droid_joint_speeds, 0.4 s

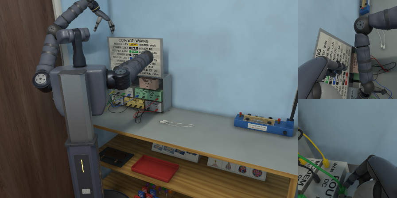R joints 105 31 -123 94 37 -35 27, 691 -129 993, 61 -36 -71, 51 86 1, 3, tips 15 34 124, 16 58 125, 7 45 63, -10 43 56, -22 41 51. L joints 143 -3 -85 42 -46 96 156, 423 -93 1450, 15 16 -97, -13 98 15, 96, tips 15 12 123, 21 -106 124, 4 -106 125, -13 -107 122, -28 -104 102. Torso joints 702. Base. Camera -1350 -373 1599, 94 -1 -35, -2 -100 -3

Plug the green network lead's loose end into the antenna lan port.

[-0.01, -0.02, -0.02, -0.09, 0.02, 0.07, -0.06, 1.00, 0.000, 0.000, 0.000, 0.000, 0.000, 0.000, 0.000, 0.000, 0.000, 0.000, 0.000, 0.000, 0.000, 0.000, 0.000, 0.00, 0.00, 0.00, 0.00, 0.00, 0.00, 0.00, 0.00, 0.000, 0.000, 0.000, 0.000, 0.000, 0.000, 0.000, 0.000, 0.000, 0.000, 0.000, 0.000, 0.000, 0.000, 0.000, 0.000, 0.000, 0.000, 0.000]
